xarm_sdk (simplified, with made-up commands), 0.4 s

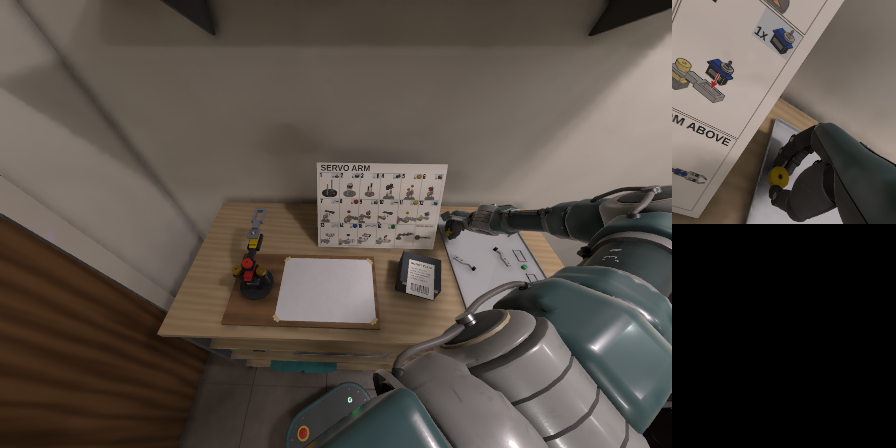R 357 -660 30, 0 1 -100, 76 -65 -1, 18, tips 15 31 124, 24 65 125, 6 64 125, -10 40 62, -20 39 56. Base. Head -29 50. Camera 119 -45 693, 56 -31 -77, -49 -87 0
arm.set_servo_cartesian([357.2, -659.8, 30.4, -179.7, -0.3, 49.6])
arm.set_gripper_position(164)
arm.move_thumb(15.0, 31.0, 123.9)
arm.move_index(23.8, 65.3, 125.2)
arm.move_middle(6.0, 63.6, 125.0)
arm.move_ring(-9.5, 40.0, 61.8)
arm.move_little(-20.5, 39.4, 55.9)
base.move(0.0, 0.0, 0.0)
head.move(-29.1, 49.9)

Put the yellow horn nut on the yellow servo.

arm.set_servo_cartesian([356.1, -659.7, 45.7, -179.7, -0.3, 49.6])
arm.set_gripper_position(31)
arm.move_thumb(15.9, 42.5, 120.5)
arm.move_index(22.8, 58.4, 123.6)
arm.move_middle(5.9, 57.2, 122.8)
arm.move_ring(-9.4, 40.8, 57.1)
arm.move_little(-20.9, 40.4, 52.8)
base.move(0.1, 0.1, 0.0)
head.move(-29.0, 50.0)
